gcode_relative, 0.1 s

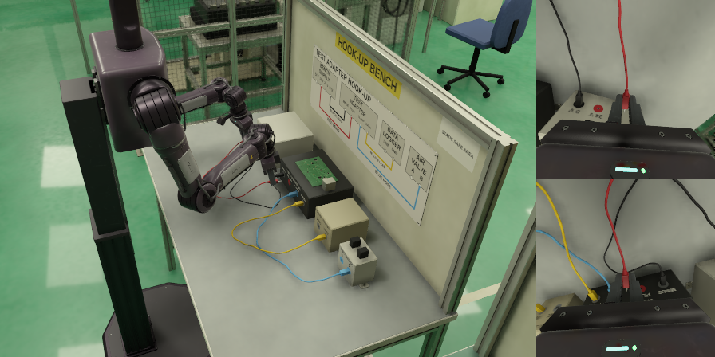R 472 -22 94, 20 -6 -98, 22 98 -1, 11. L 471 272 93, 19 5 -98, -23 97 1, 11. Base. Camera -70 -1375 1237, 29 74 -61, 93 -36 0

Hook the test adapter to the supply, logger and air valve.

T1 G91 G1 X6.2 Y3.9 Z-10.0 A-0.2 B-0.1 C2.7 S0.0
T2 G91 G1 X5.8 Y0.2 Z-8.9 A-0.1 B0.0 C-3.3 S0.0
